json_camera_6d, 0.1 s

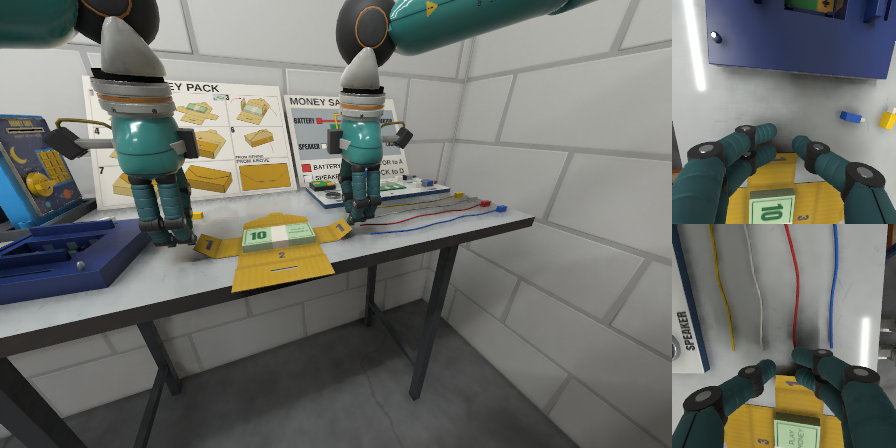R 30 -25 388, -2 82 57, 33 54 -77, 15, tips 0 -16 146, 12 15 147, -12 18 148. L -214 8 311, -10 83 54, -31 -54 78, 13, tips 0 16 145, 12 -15 146, -12 -14 147. Base. Camera 170, 0 -91 -41
{"right": {"position": [0.030, -0.025, 0.388], "rotation": [0.943, -0.172, 0.285, 0.332, 0.543, -0.771], "gripper": 0.015, "thumb": [0.000, -0.016, 0.146], "index": [0.012, 0.015, 0.147], "middle": [-0.012, 0.018, 0.148]}, "left": {"position": [-0.214, 0.008, 0.311], "rotation": [-0.945, 0.093, -0.314, -0.313, -0.543, 0.779], "gripper": 0.013, "thumb": [0.000, 0.016, 0.145], "index": [0.012, -0.015, 0.146], "middle": [-0.012, -0.014, 0.147]}, "base": [0.000, 0.000, 0.000]}

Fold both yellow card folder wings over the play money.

{"right": {"position": [0.019, -0.029, 0.381], "rotation": [0.944, -0.164, 0.288, 0.330, 0.544, -0.771], "gripper": 0.015, "thumb": [0.000, -0.016, 0.146], "index": [0.012, 0.016, 0.147], "middle": [-0.012, 0.016, 0.147]}, "left": {"position": [-0.203, 0.001, 0.311], "rotation": [-0.945, 0.102, -0.309, -0.313, -0.543, 0.779], "gripper": 0.014, "thumb": [0.000, 0.016, 0.146], "index": [0.012, -0.015, 0.146], "middle": [-0.012, -0.015, 0.146]}, "base": [0.000, 0.000, 0.000]}
